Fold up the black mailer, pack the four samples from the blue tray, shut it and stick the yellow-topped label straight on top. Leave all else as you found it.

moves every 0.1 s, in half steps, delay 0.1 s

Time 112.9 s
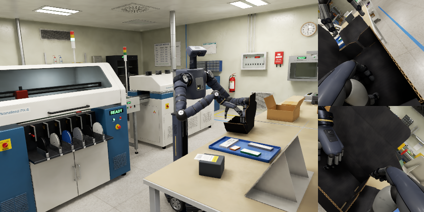C511 R645615695516599495593483468096t515489623i521605624m504606625r488606621l472604602e545608692 L679643730500600498549502587030t515476624i521431626m504431625r488431622l472428609e677607826

R476444438526502496500i500486501m500488500r500487500e473458462
R514446421547532487500t500512500i500490500m500488500r500487500 Lt498501501i500500499
R540448417559544484500t500512500i500490500m500488500r500487500l500491503
R552452420560544482500t500512500i500490500m500488500r500488500l500489503
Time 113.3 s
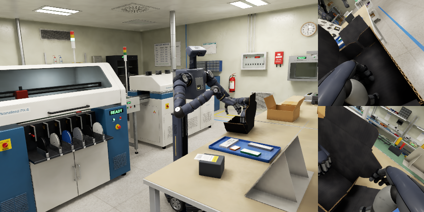C511 R642602681522596517589487456064t515509624i521586626m504590625r488589621l473595607e540600685 L679643730500600498549501587031t515476625i521431625m504431625r488431622l472428609e677607826

R564458427555538484500t500511500i500489500m500488500r500488500l500490502 Lt499500500
R573468442549530486500t500509500i500488500m500488500r500488500l500487500 Li500500501
R564494482530518491500t500508500i500493500m500488500r500489500l500489500
R550524519510506496500t500502500i500494500m500495500r500495500l500490499
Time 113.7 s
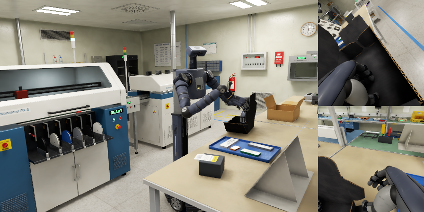C511 R657593669540580545574501433035t515522625i521571626m504574625r488572621l473578610e554600684 L679643730500600499549501587031t515476624i521430625m504431625r488431622l472428609e677607826

R538538534t500503500m500495500r500497500l500496500
R531538530t501506498i500494498m500498499l500496500
R519524517t500502500i500499500m500498500
R507510505i500501500 Li500501499
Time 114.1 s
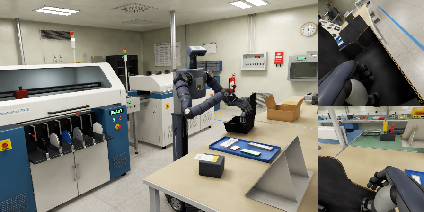C511 R664600675541579546573501432023t515528624i521565625m504568625r488568621l473571609e560604689 L679643730500600498549501587030t515476624i521430626m504431625r488431622l472428609e677607826

hold
hold
Li500499500
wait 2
R503502497
hold
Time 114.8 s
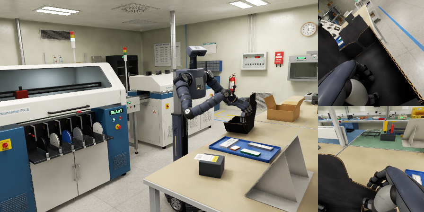C511 R664600676541579546573501432026t515527625i521567625m504568625r488568621l473570609e560604689 L679643730500600499549501587030t515476624i521431625m504431625r488431622l472428609e677607826

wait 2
Rt500506500i500495500m500495500r500495500l500495500
hold
Rt500505500i500495500m500495500r500495500l500495500
Rt500505500i500495500m500495500r500495500l500495500
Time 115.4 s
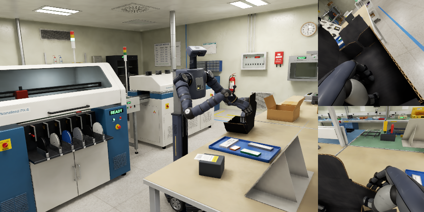C511 R665600675541579546573501432018t515531625i521563625m504564626r488564621l472566609e560604689 L679643730500600499549501587030t515476624i521431625m504431625r488431622l472428609e677607826

Rt500505500i500495500m500495500r500495500l500495500 Lt498501501
Rt500505500i500494500m500494500r500495500l500495500
Rt500505500i500494500m500494500r500495500l500495500 Lt498501500
Rt500505500i500494500m500494500r500495500l500494500
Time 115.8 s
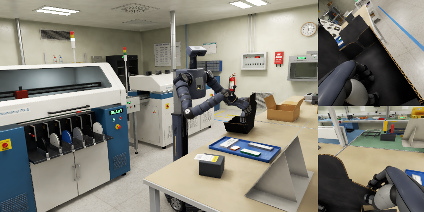C511 R665600675541579546573501432006t515537625i521557626m504558626r488558622l472560609e560604689 L679643730500600499549501587030t515475625i521431625m504431625r488431622l472428609e677607826

Rt500506500i500495500m500495500r500495500l500495500
Rt501513495i499493497m500497498r500494500l500495500
Rt503527487i499487494m500494496r500496498
Rt505536479i498482490m501492494r501494497
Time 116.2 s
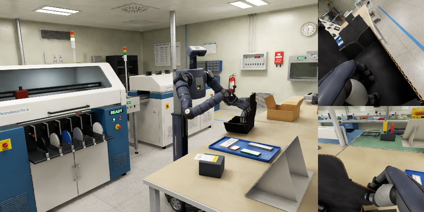C511 R665600675542579546573501432000t515539626i521553626m504553626r487553622l472553609e560604689 L679643730500600499549501587030t515476624i521431625m504431625r488431622l472428609e677607826

Rt504534481
Rt504535481i497480490m501490495r501495498l501498500
hold
hold
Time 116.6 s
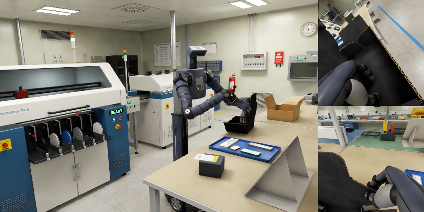C511 R665601675541579546573501432000t516541624i522553625m505553625r487552622l472551610e560604689 L679643730500600499549501587030t515476624i521431625m504431625r488431622l472428609e677607826

R507502494501488503500
R516502487501462503500
R525502482500446500500
R529502482501440498500 Lt499501501
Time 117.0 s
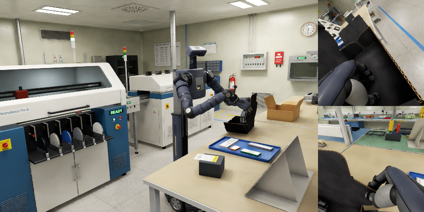C511 R666601675534579551582502442000t516541624i521553625m506553625r487551621l473550609e563601687 L679643730500600499549501587030t514476624i521431625m504431625r488431622l472428609e677607826

R530502487503440499500
R530500491500440500500
R530500495500444500500
R527500498500450500500i498478489m499492496r500499500
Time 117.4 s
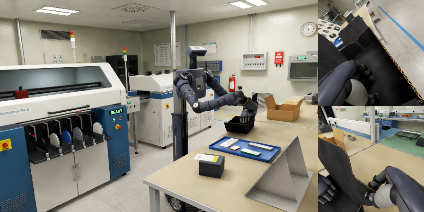C511 R671601672509578562599501485000t516541624i521554626m506552625r488549620l473550609e578589682 L679643730500600499549501587031t514476625i521431625m504431625r488431622l472428609e677607826

R522500500500456500500 Lt500501500
R506500501498486499500r500498499
R490502498497522501500 Lt501501500
R477504497499542502500
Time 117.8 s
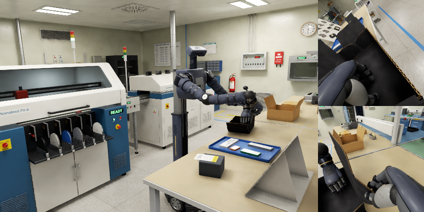C511 R674601673492578562599501512000t517541624i522554626m504551624r488548620l473550609e591577682 L679643730500600499549501587030t514476624i521431625m504431625r488431622l472428609e677607826

R472502499500552500500t502535481m501494497
R474500500500550500500
R487500501500530500500
Lt502502501
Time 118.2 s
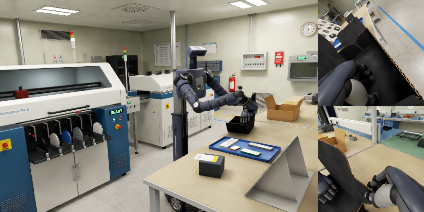C511 R670601673514579560597501477000t517541624i522553626m504552625r487549620l473550609e574592683 L679643730500600498549501587030t514475624i521431625m504431625r488431622l472428609e677607826

hold
hold
hold
hold
